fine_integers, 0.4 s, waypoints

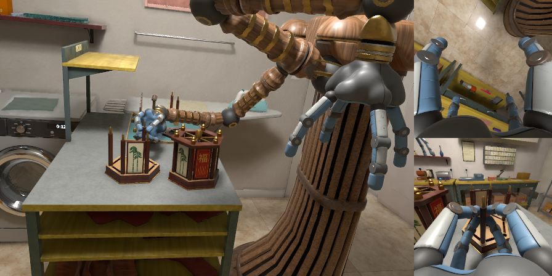R 687 50 134, 8 100 -1, 72 -7 -69, 20, tips 0 -20 178, 21 1 178, 2 20 178, -19 -1 177. L 201 656 340, 0 0 -100, 0 -100 0, 195, tips 0 110 179, 110 0 179, 0 -110 179, -110 0 179. Base. Camera 511 1218 544, -6 -94 -33, -99 2 10
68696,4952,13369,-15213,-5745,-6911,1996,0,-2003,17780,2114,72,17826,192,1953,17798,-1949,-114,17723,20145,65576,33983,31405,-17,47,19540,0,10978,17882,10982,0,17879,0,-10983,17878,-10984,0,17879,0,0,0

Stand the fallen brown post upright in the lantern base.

68728,5066,13270,-15225,-5826,-6968,2369,0,-2263,17801,2380,20,17865,162,2193,17819,-2171,-165,17740,20170,65577,33987,31408,-3,-16,19540,0,10979,17881,10986,0,17877,0,-10987,17877,-10987,0,17877,9,23,4
